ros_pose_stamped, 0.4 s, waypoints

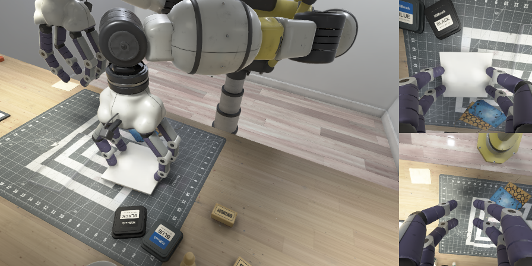R 617 -451 152, 0 0 -100, -1 100 0, 43, tips 29 -34 234, 29 34 235, -29 34 234, -29 -35 235. L 794 -154 41, -1 1 -100, -1 -100 -1, 115, tips 29 69 235, 29 -72 235, -29 -72 234, -29 73 234. Camera 1178 93 537, -74 -16 -66, -29 95 9
right_pose: {position: {x: 0.6173, y: -0.4508, z: 0.1522}, orientation: {x: 0.007, y: -1.000, z: -0.001, w: 0.001}}
right_gripper: {position: 0.0426}
right_thumb: {thumb_x: 0.0295, thumb_y: -0.0343, thumb_z: 0.2344}
right_index: {index_x: 0.0295, index_y: 0.0339, index_z: 0.2348}
right_middle: {middle_x: -0.0295, middle_y: 0.0339, middle_z: 0.2344}
right_ring: {ring_x: -0.0295, ring_y: -0.0346, ring_z: 0.2349}
left_pose: {position: {x: 0.7943, y: -0.1545, z: 0.0406}, orientation: {x: -1.000, y: 0.007, z: 0.003, w: 0.004}}
left_gripper: {position: 0.1153}
left_thumb: {thumb_x: 0.0295, thumb_y: 0.0690, thumb_z: 0.2348}
left_index: {index_x: 0.0295, index_y: -0.0719, index_z: 0.2347}
left_middle: {middle_x: -0.0295, middle_y: -0.0721, middle_z: 0.2344}
left_ring: {ring_x: -0.0295, ring_y: 0.0733, ring_z: 0.2345}

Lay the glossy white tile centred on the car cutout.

right_pose: {position: {x: 0.6170, y: -0.4509, z: 0.1525}, orientation: {x: 0.007, y: -1.000, z: -0.001, w: 0.001}}
right_gripper: {position: 0.0434}
right_thumb: {thumb_x: 0.0295, thumb_y: -0.0346, thumb_z: 0.2351}
right_index: {index_x: 0.0295, index_y: 0.0346, index_z: 0.2343}
right_middle: {middle_x: -0.0295, middle_y: 0.0341, middle_z: 0.2351}
right_ring: {ring_x: -0.0295, ring_y: -0.0343, ring_z: 0.2348}
left_pose: {position: {x: 0.7948, y: -0.1539, z: 0.0348}, orientation: {x: -1.000, y: 0.005, z: 0.001, w: 0.002}}
left_gripper: {position: 0.1008}
left_thumb: {thumb_x: 0.0295, thumb_y: 0.0422, thumb_z: 0.2309}
left_index: {index_x: 0.0295, index_y: -0.0311, index_z: 0.2286}
left_middle: {middle_x: -0.0295, middle_y: -0.0312, middle_z: 0.2283}
left_ring: {ring_x: -0.0295, ring_y: 0.0314, ring_z: 0.2285}
